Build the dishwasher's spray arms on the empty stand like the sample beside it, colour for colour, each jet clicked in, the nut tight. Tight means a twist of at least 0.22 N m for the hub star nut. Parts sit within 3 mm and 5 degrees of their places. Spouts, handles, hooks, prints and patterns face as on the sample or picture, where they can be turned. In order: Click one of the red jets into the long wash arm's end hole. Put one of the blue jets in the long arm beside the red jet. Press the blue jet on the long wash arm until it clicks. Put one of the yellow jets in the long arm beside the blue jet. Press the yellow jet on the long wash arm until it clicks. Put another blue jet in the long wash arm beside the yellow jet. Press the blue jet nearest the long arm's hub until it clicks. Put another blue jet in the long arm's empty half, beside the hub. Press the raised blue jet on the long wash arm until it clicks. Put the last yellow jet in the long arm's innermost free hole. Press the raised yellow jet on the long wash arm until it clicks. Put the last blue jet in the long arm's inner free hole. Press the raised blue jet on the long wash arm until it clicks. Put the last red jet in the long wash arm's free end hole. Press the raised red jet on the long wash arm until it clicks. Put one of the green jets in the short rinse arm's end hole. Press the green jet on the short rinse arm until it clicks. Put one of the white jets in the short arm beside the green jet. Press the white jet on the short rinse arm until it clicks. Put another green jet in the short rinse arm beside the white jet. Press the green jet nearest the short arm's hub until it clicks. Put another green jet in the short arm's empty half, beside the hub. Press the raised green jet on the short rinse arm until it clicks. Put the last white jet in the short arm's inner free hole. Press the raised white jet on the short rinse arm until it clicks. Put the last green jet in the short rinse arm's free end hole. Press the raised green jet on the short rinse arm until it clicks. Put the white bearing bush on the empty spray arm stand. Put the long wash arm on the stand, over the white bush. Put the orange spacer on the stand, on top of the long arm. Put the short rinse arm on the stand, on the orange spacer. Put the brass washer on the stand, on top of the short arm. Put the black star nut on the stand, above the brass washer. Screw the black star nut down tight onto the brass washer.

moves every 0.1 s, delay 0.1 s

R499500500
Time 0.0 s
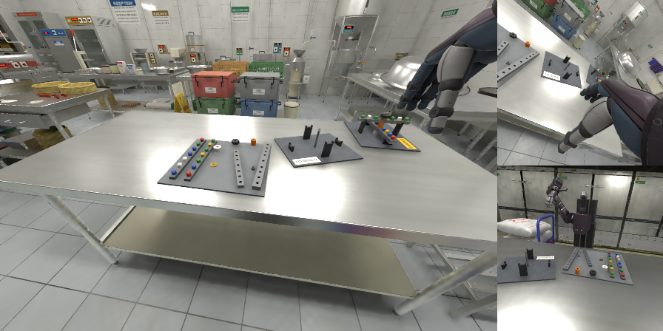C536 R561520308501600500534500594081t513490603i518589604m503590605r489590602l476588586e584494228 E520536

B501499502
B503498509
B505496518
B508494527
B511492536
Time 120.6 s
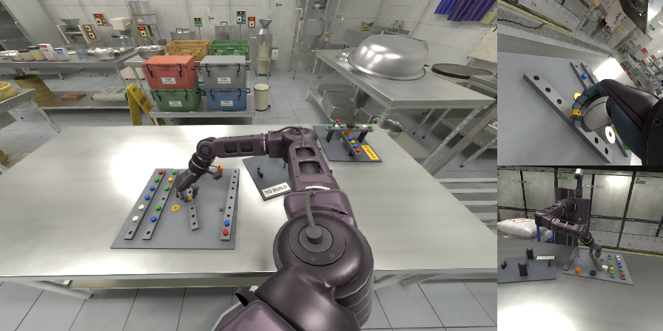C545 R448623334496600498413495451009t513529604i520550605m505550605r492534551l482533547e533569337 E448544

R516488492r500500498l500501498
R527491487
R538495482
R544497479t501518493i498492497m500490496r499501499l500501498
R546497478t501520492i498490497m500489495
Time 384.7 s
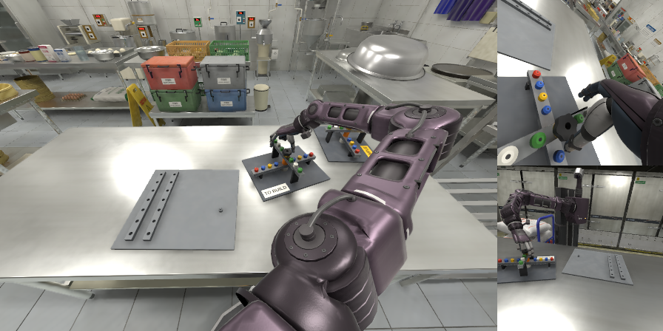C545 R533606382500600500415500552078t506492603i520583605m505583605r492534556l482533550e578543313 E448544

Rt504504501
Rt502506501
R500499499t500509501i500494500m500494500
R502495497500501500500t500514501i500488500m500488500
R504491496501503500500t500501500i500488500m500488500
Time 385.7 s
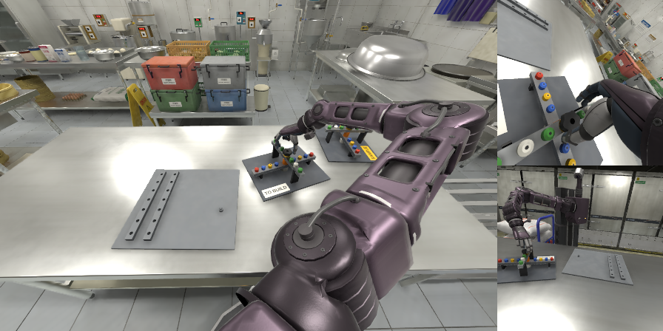C545 R535604380499600501418499558054t512503605i519570606m505570605r492534555l482533549e581540309 E448544

R502499497500504500500t500503500i500497500r500500501l501500500
R503500497500504500500t500502500l501500500
R503500498500504500500t500503500
R502500498501504500500
R501500498501504500500t500504500
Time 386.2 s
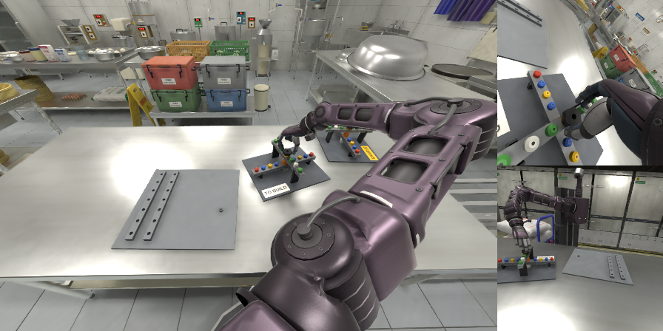C545 R537604379499600501423499564044t513509605i520566606m505566605r492534556l482533550e582538307 E448544

R501504498t500504499i500497499m500497499r500500499
R500508498t500501500i500499500m500499500r500500499
R499507499r500500499
Rt500499500i500501500m500501500r500500501
Rm500501500
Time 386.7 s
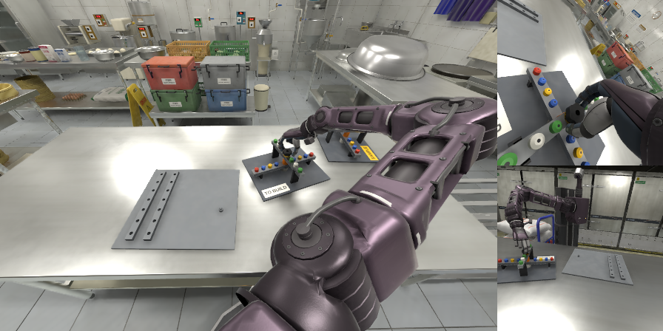C545 R538606378499600502425498566038t513513605i520565605m505564605r492534555l482533550e582537307 E448544

hold
hold
Re502508500
Re505515498
Re506519497
Re505519498
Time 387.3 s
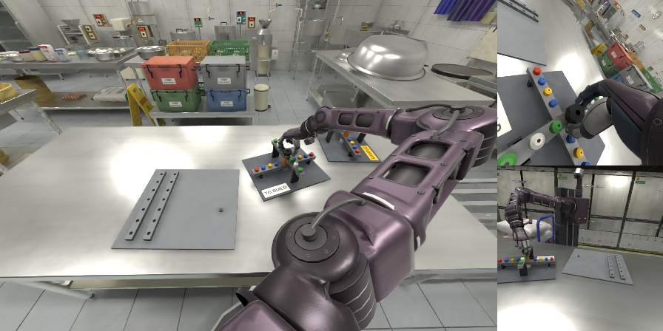C545 R538606378499600502425498566039t513513604i520565605m505565605r492534556l482533550e583540306 E448544

Re505520497
Re504520498
R499500499e503521499
Re503520498
R499500499499500500500
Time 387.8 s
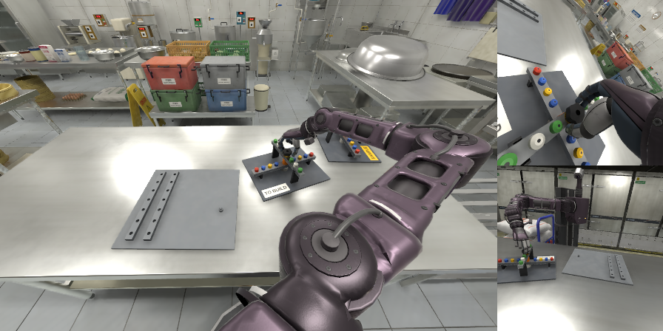C545 R538606378499600502425498566039t513513604i520565605m505565605r492534556l482533550e586550304 E448544

hold
R499500500500500500500
Rr500500499
hold
Rt500505500i500496500m500496500
Rm500495500
Rt500505500i500496500
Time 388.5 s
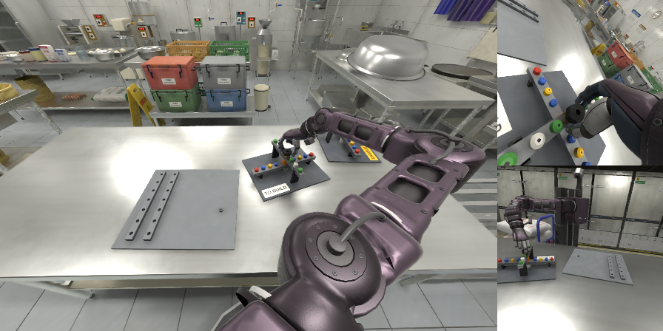C545 R538606378499600501425498566036t513515605i520563605m505563605r492534555l482533550e586553304 E448544

Rt500504500i500501500m501500500
Rt500504499i500498500m500498499
Rt501517496i499492499m500491498r500500498l500500499
Rt503529490i498485497m499485495l500500498
R498499499t504533486i498483495m499482493r500500497
R498499499500501500500t504534486i498482495m499482493l501500498
R499499499500507500500t503533486m500482493r500500498l501500498
R499499499500514500500t502527490i499486496m501485495r500500498
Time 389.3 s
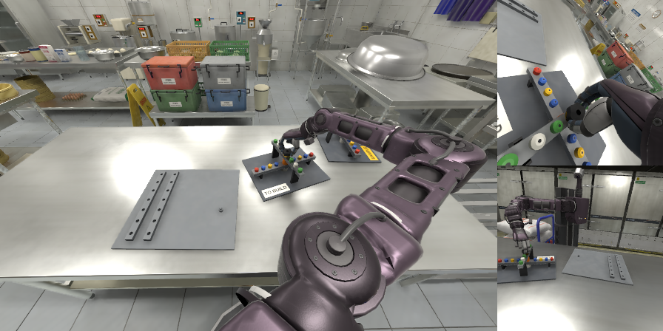C545 R538606378499600501426498568028t513520604i519561605m504561605r492534552l483533548e586553304 E448544

R499499499500519500500t502523492i499487497m501487496r500500498l500500498e502493496
R499499499500519500500r500500498l500500498
R499499499500519500500t503525491m499485495r500500498
R499499499500519500500t503524492m499486495r500500498l500500498
R499499499500519500500r500501498
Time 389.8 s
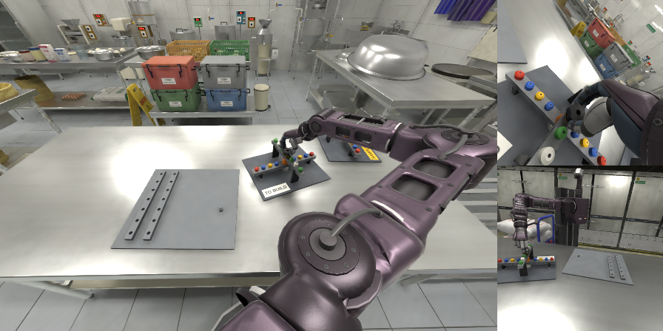C545 R538606378499600502452498588028t512520604i520561605m505561605r492533549l482533545e587548302 E448544

R499499499500519500500l500501499
R499499499500519500500
R499499499500520500500
R499499499500520500500e496506507
R499499499500519500500t503525492m500485495r499501499l500501499
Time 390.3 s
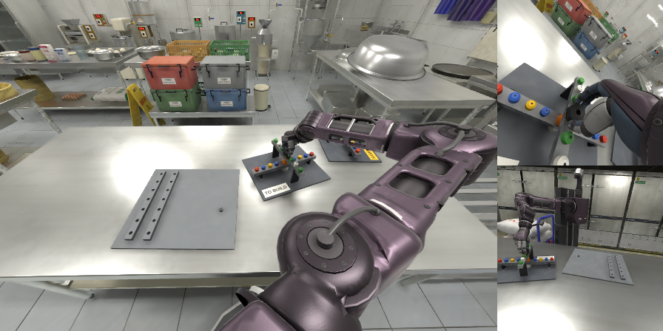C545 R538606378500600502485498599028t512520604i520561605m505561605r492534548l482534544e586547304 E448544

R499499499500519500500t503524492m500486495
R499499499500519500500
R499499499500519500500m499486495r500501500
R499499499500518500500
R499499499500512500500
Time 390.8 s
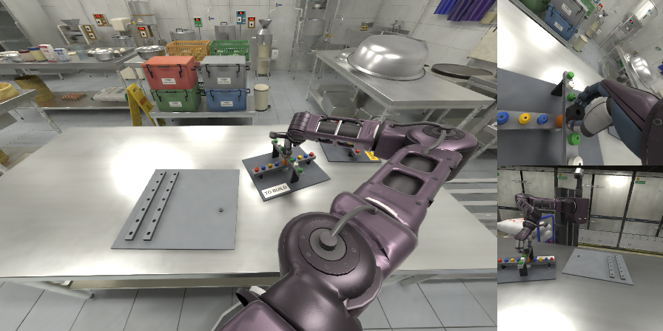C545 R538606378500600502520498598028t512520604i520561605m506561605r491535547l482535543e583550308 E448544

hold
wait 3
R500499498
hold
Rt504525492m499485495
Rt504529489i498485496m499484494
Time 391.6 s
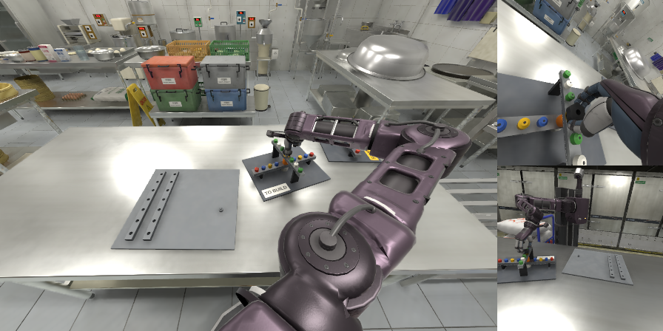C545 R538606378500600502527498596028t513520604i520561605m505561605r491536547l482535543e582550309 E448544

Rt505532487i498483495m499482493
Rt504533486i498482494
R500498498499504500500
R500498498499512500500m500482493
R499498499500518500500e492496510
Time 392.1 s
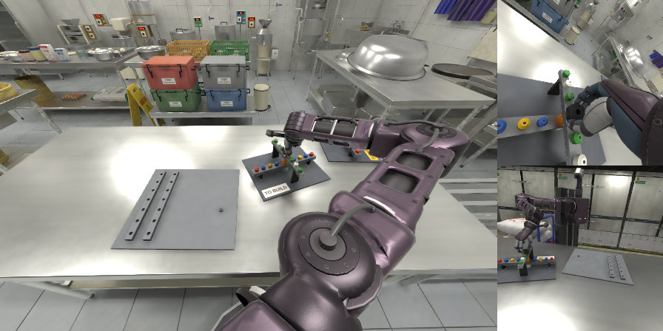C545 R538606378500600501531499595028t514520604i521561605m504561605r491536547l482535543e582550309 E448544

R499498499500520500500e487492514
R500498498500519500500t502530488i497483496m501483494e486489514
R500498498500518499500t502527490i498485496m501485494r500501499e486484513
R500498499500515499500t501525492i498486497m500486495e485479512
R499498498500510500500t502528489i498485496m499484494
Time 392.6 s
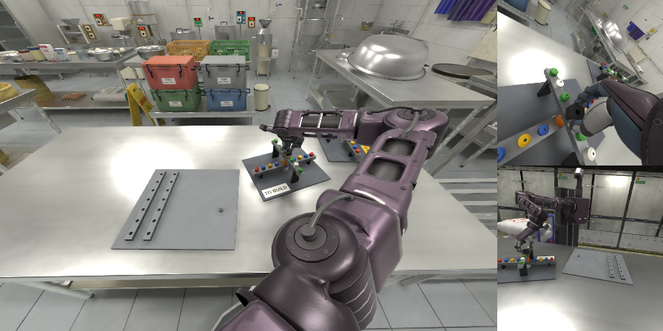C545 R538606378501600501561498579028t514520604i521561605m506561605r492536547l482535543e576545316 E448544

Rt502532487i497483495m499483493
Rt502533486i497482494m499482492
hold
Rt502527490i498485496m500485494
Rt500511498i500494499m501494499
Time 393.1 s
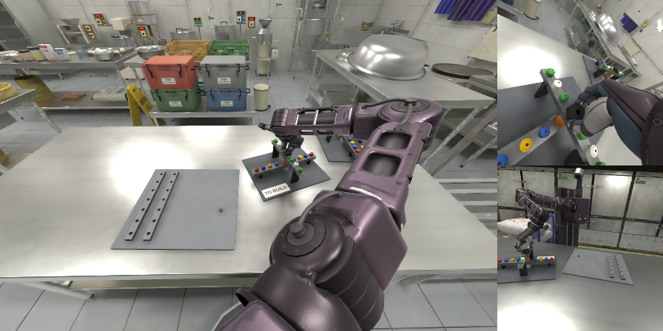C545 R538606378501600501565499576028t514520604i520561605m505561605r492537547l482535543e573542318 E448544

Rt500499500i500501500m501501500
Rt500497500i500503500m500503500
Rt500496500i500505500m500505500
Rt499493500i500505500m500505500r500499501l500499501
Rt499495500m500503500r500498505l500498504
Rt499498500i500499500m500499500r500499504l500499503
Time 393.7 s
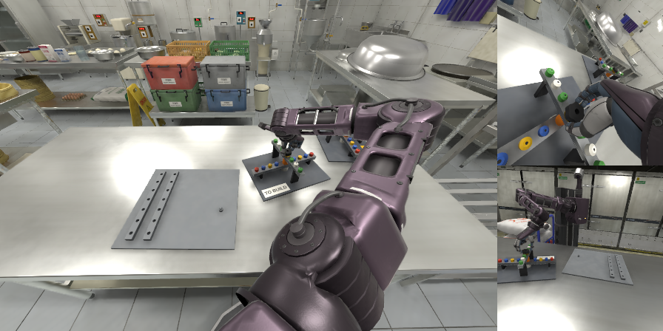C545 R538606378501600501565499576040t513514605i520567605m506567606r492536547l482535543e573542318 E448544

R499499500r500499506l501499505e498496501
R499494500500499500500r500499504
R500489499500496500500r500499504l501499503
R500491499501490500500e503485493
R499496499501485500500l500500501e501478492
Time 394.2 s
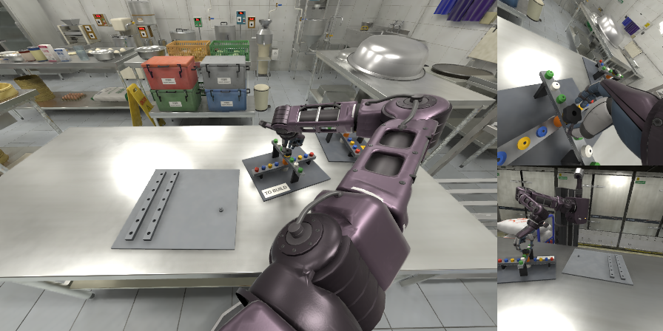C545 R538603378501600501562499578040t513513605i520565605m506565606r492534554l482533549e574540317 E448544

R499499500500482500500l500500501e502480491
R499499500500481500500
R499499499500481500500
R499499499500481500500
R499499499500481500500
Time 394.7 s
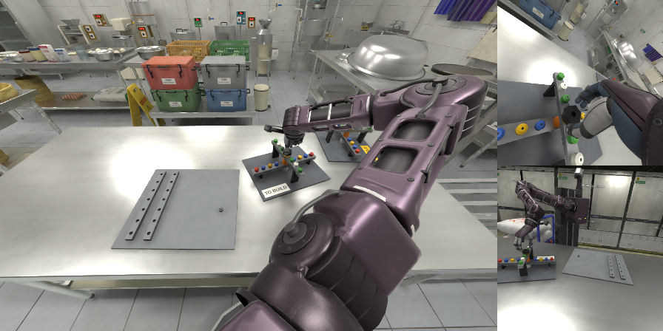C545 R538603378501600501533498594040t513513605i520565605m506565606r492534555l482532550e575531312 E448544

R500499500500481500500
R500499500500481500500
R499500500500481500500
R499500499500481500500
R499499499500481500500
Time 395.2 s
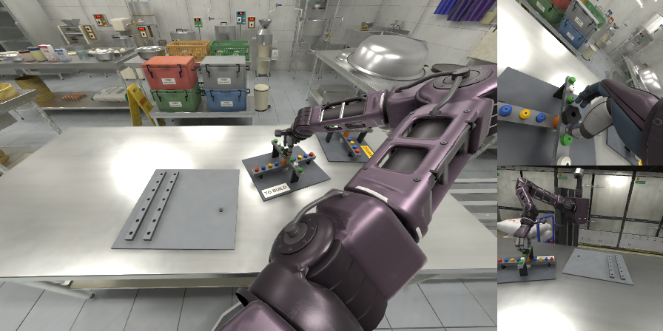C545 R538603378500600501498499600040t513513605i520565605m506565606r492534555l482532550e577527308 E448544

R500499499500481500500
R499499499500481500500
R499500500500481500500e497495500
R499500500501481500500
R500500500501481500500
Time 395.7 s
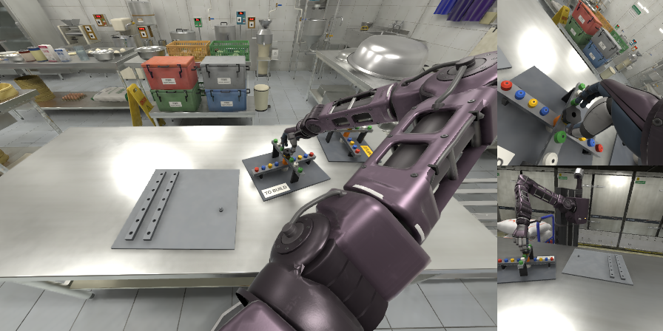C545 R538603378499600501464499593040t513513605i520565605m506565606r492534555l482532550e576523307 E448544

R500499499500481500500
R499500499500481500500
R498500499500480500500
R498500499500480499500
R498500499500480499500
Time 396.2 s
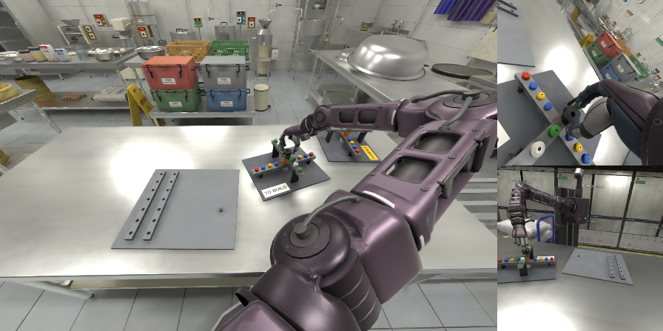C545 R538602378498600501434498575040t513513605i520565605m506565606r492534555l482532550e582534305 E448544

R499500499500480500500
R499500499500480500500
R499500499500481499500
R499500500500481499500
R499500500500481500500
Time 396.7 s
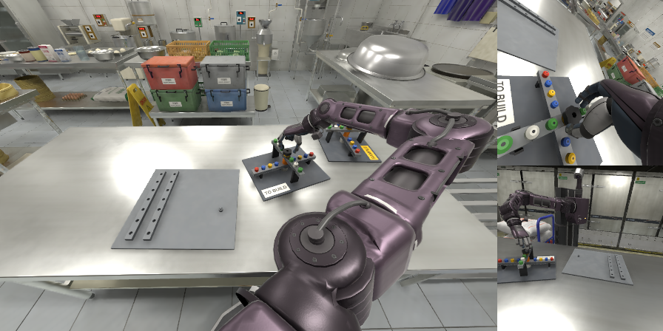C545 R538603378499600501412498548040t513513605i520565605m506565606r492534555l482532550e583544307 E448544

R499499500500481500500
R499499499500481500500
R499500499500482500500
R499505499500488499500
R499510500500495499500
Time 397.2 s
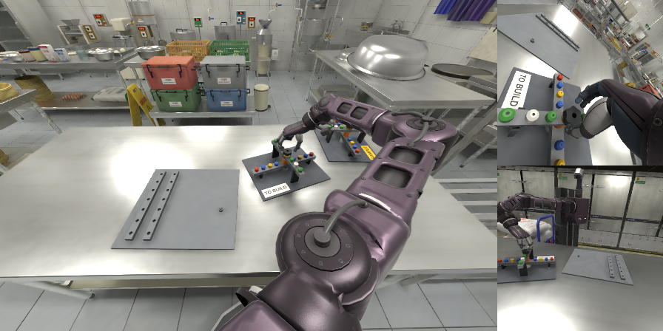C545 R538603378498600500401498516040t513513605i520565605m506565606r492534555l482532550e579549313 E448544

R500508500
hold
R499500499
hold
Rt500505500i500495500m500495500
Rm500494500
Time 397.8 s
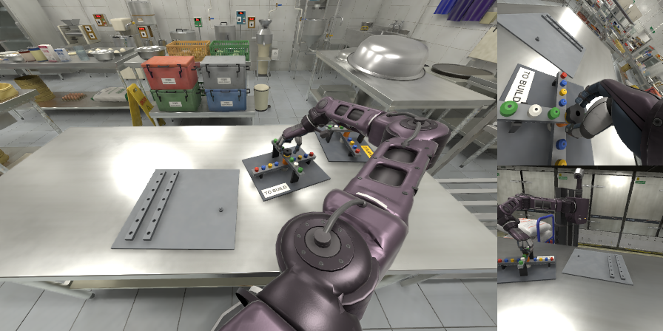C545 R538606378498600500401498514039t513513605i520565605m506565606r492534555l482532550e578550314 E448544

Rt500505500i500494500m500494500
Rt500505500i500499500m500500499
Rt500505499i499497499m500496498
Rt501519495i499490497m499490496r500500498l500501498
Rt503530489i498483495m499483494l501500498
Rt503533487i498482495m499481493r500500497l501500498
Rt502527491i498485496m500484495l501500498
R499499499501507500500t501523493i498487497m500486496r500500498
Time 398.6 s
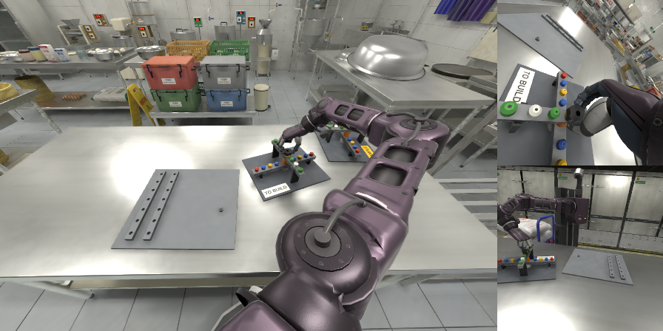C545 R538606378498600500401498514028t514520604i520560605m505561605r492534553l483533548e578550314 E448544

R499499499500514500500t501523492r500500498l500500498
R500499499500518500500t501524492r500500498l500500498
R499499500500519500500t503525491r500500498
R500499500500519500500r500500498l500500498
R500499500500520500500t503525492r500500498l500501498
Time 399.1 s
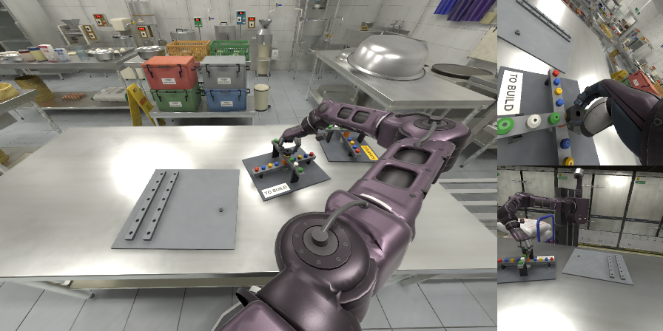C545 R538606378498600500407498536028t512519604i520559605m505561606r492534550l482533545e581547310 E448544

R500499500500519500500t503525491i498487496m499485494r500501498
R500499500500519500500t503528490i498485496m499484494
R500499500501519500500t503532487i498483495m499482493l500501499
R500499499501519499500t503533486i498482495m500482493r499501499
R500499499500519499500
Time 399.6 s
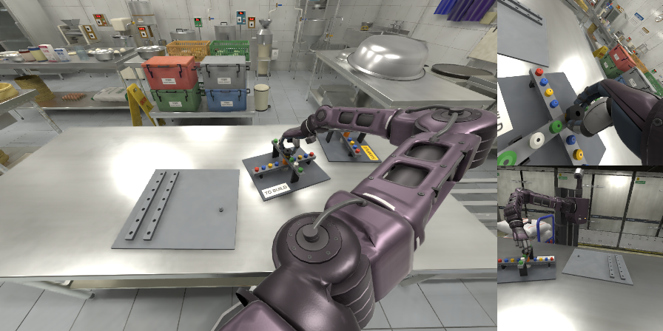C545 R538606378498600501425498566028t513519604i521559605m505560605r492534548l482534543e583540306 E448544

R500499500500519500500i497482494
R500499500500520500500
R500498500500520500500
R500499499500519500500
R499499499500517500500
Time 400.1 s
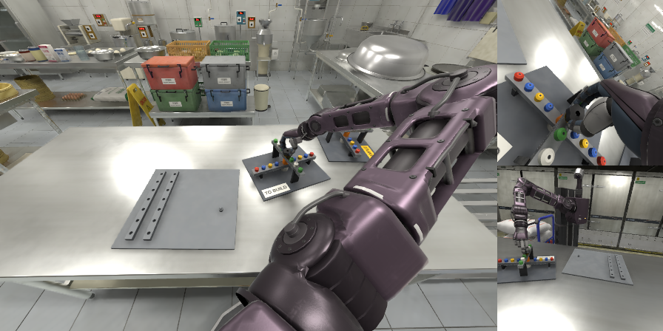C545 R538606378499600501453498588028t513520604i521559605m506560605r491535547l482535543e577525308 E448544

R499498499500512500500
Rt504531487i497484495r500501500
Rt503524492i498489497m499487495r500501499
Rt504525492i498488497m499486495
Rt504530488i498485495m499483493
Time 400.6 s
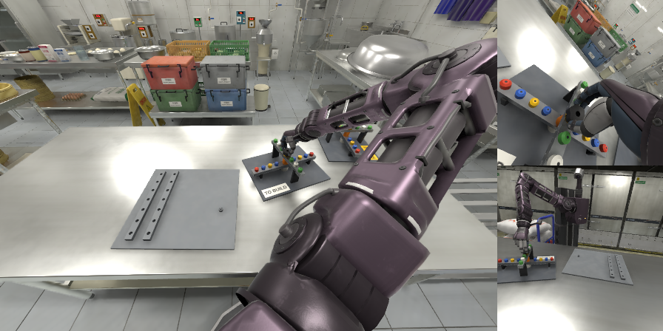C545 R538606378499600501469498595028t512519604i520559605m506560605r491536547l482535543e573521309 E448544

R500499498500507499500t504525492i498488497m499486495
R500499498500515499500t503524492
R500499499500519500500t503527490i497486496m500485494
R500499499500520500500t503530488i497484495m500483493
R500499498500520500500t504533486i497482494m500482493
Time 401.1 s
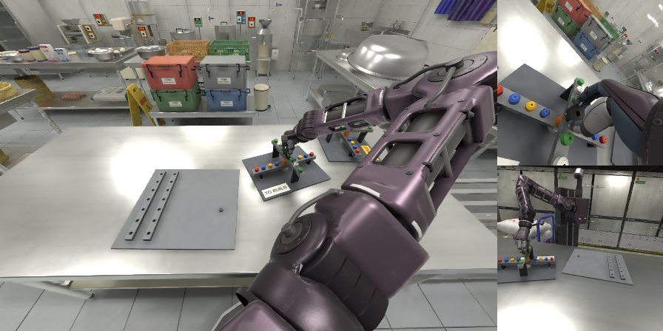C545 R538606378500600501485499599028t513519604i520559605m505560605r491536547l482535542e575524308 E448544

R500499498500519500500t503530489i498484495m499483494
R500499498500513500500t504533486i498482494m499482493
hold
hold
R500499498500508499500t503533486
